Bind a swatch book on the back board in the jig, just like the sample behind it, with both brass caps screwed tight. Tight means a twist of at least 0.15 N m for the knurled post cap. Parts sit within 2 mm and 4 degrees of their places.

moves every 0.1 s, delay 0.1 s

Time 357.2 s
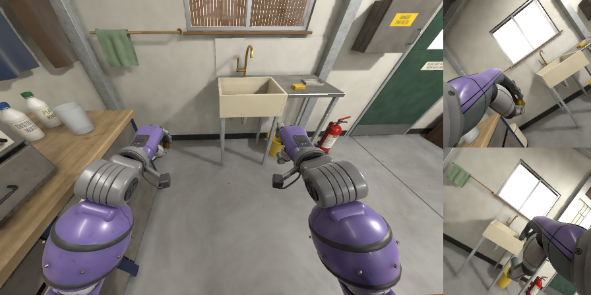C542 R543577337500579561499439579028t516517607i516576608m506543574r490540566e571605238 L455577337500579562500562421015t515469624i525439626m506439625r490457556e427605238 E500542

B540500500
B535500500
B531500500
Li497511496 B528500500
B524500500
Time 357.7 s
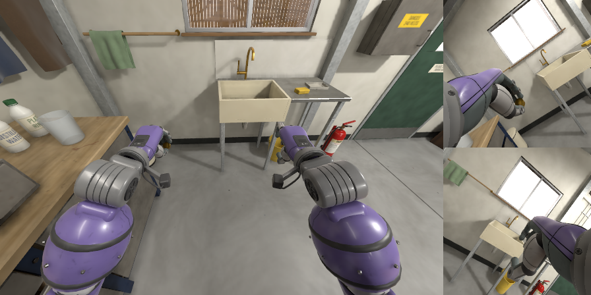C542 R543577337500579561499439579028t516517607i516576608m506543574r490540566e571605239 L455577337500579562500562421015t515469624i525439626m506439625r490457556e427605239 E500542

B519500500
B514500500
B510500500
B506500500
B503500499
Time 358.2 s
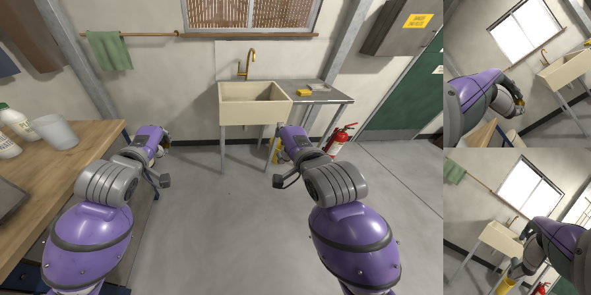C542 R543577337500579562499438579028t516517607i516576608m506543574r490540566e571605241 L455577337500579562500562421015t515469624i524439626m506439625r490457556e427605241 E500542

B503499497
B507498494
B512498490
B517497486
Li498510497 B521496482
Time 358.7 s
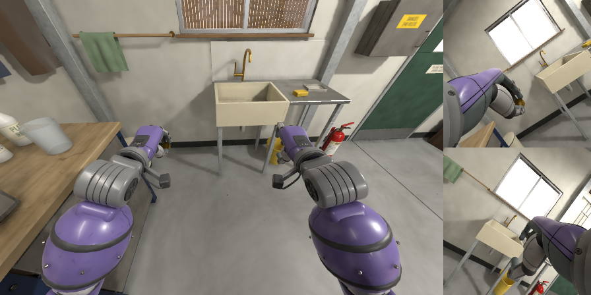C542 R543577337500579562499438579028t516517607i516576608m506543574r490540566e571605241 L455576337500579562500562421015t515469624i524439626m506439625r490457556e427605240 E500542

B525495479
B529494475
B534493471
B538492467
B541491464
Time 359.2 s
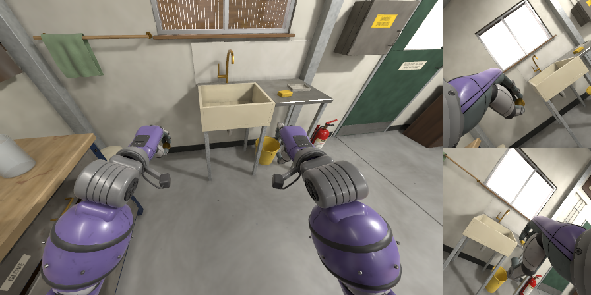C542 R543577337500579562499438579028t516517607i516576608m506543574r490540566e571605240 L455576337500579562500562421015t516469624i523438626m506439625r490457556e426605238 E500542

B544490461
B548489458
B551488456
B554488453
B557487450
